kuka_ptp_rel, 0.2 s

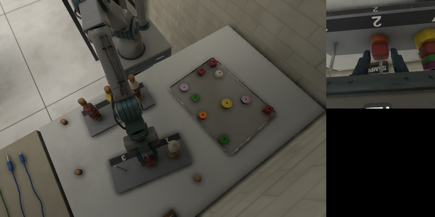R joints 41 32 29 89 -17 26 1, 702 -220 53, 60 -10 -80, 16 99 0, 42. Torso joints 352. Base. Camera 804 -213 712, -35 20 -92, 51 86 -1

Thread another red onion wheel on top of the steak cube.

PTP_REL {A1 0.01, A2 0.06, A3 0.04, A4 -0.20, A5 0.05, A6 0.27, A7 -0.06}
GRIP(38.7)
